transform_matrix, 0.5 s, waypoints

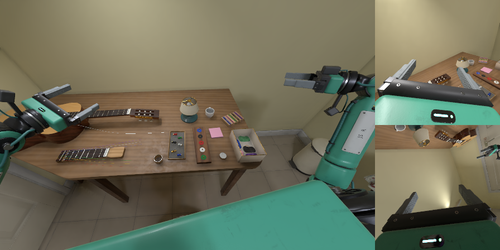R 472 -470 435, 69 70 -18, -66 72 22, 109. L 577 255 399, 79 -61 -9, -60 -71 -37, 110. Camera 130 -18 673, 65 -15 -74, -23 -97 0
right matrix: -0.283 -0.662 0.694 0.472 0.031 0.717 0.696 -0.470 -0.959 0.218 -0.183 0.435; gripper: 0.109
left matrix: -0.163 -0.596 0.786 0.577 -0.341 -0.713 -0.612 0.255 0.926 -0.368 -0.087 0.399; gripper: 0.110

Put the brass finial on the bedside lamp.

right matrix: -0.775 -0.344 0.530 0.482 0.068 0.789 0.611 -0.354 -0.628 0.509 -0.588 0.407; gripper: 0.026
left matrix: -0.082 -0.688 0.721 0.631 -0.282 -0.678 -0.679 0.172 0.956 -0.259 -0.138 0.352
